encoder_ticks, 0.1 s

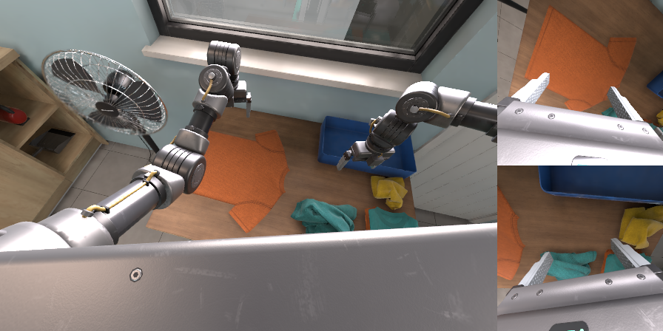R joints 69 59 -91 105 -75 -15 135, 434 -405 177, 0 0 -100, 0 -100 0, 110. L joints 45 -16 -19 68 6 -115 18, 617 31 266, 0 0 -100, 0 -100 0, 110. Torso joints 883. Base. Camera 116 -4 800, 48 -3 -88, -6 -100 0
2837,2714,1013,3247,1200,1876,3582,110,2561,1869,1836,2816,2119,742,2258,110,883,0,0,2048

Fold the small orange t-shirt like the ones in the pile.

2837,2714,1013,3248,1199,1876,3583,110,2554,1874,1833,2830,2118,741,2258,110,882,0,0,2048
